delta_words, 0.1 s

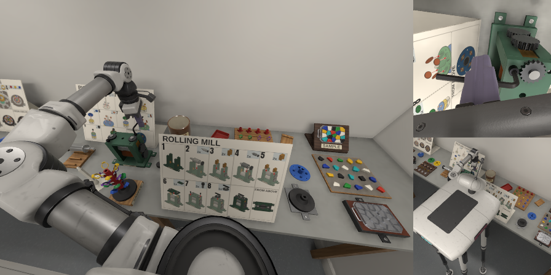R -294 402 477, 0 100 0, 21 0 -98, 0. Base. Head 9 46. Camera 1458, 0 72 70, 100 0 0

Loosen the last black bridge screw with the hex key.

R left 47 near 7 cw 2 B500500500 E499500
